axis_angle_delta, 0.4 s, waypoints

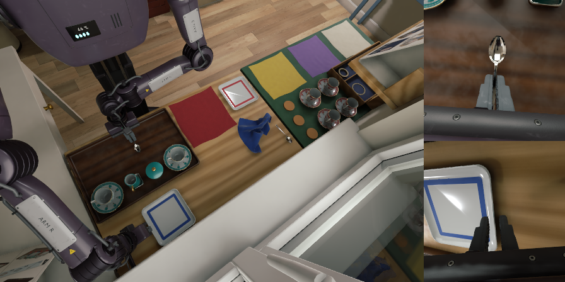R 585 -193 44, -1 31 -95, 4 -95 -31, 15. L 228 -78 54, 28 1 -96, 0 -100 -1, 5. Base. Camera 621 -41 886, -24 28 -93, 54 83 12

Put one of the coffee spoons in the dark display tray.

right position: 0.0 0.0 0.0
left position: 0.0 -1.1 -2.3; rotation: -0.88 -0.02 -0.47 0.3; gripper: 0.0
base: 0.0 0.0 0.0
